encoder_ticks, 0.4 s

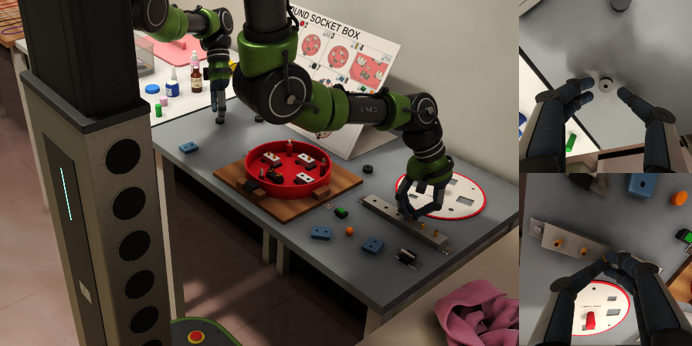R joints 9 -2 76 -28 -56 -118, 440 -306 41, -8 14 -99, -51 85 16, 0, tips 0 -8 145, 12 8 147, -12 4 145. L joints 24 3 70 21 -102 36, 393 324 39, 3 6 -100, -49 -87 -7, 33, tips 0 26 146, 12 -24 147, -12 -24 147. Torso joints 816. Base. Camera -493 -922 836, 53 65 -55, 77 -63 1
2153,2026,2915,1728,1407,706,0,0,-8,145,12,8,147,-12,4,145,2321,2080,2842,2288,886,2455,33,0,26,146,12,-24,147,-12,-24,147,816,0,0,2048

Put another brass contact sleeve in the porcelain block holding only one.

2056,1984,3036,1739,1304,725,0,0,-4,143,12,1,144,-12,3,146,2322,2080,2842,2288,886,2454,33,0,26,145,12,-24,147,-12,-24,147,816,0,0,2048
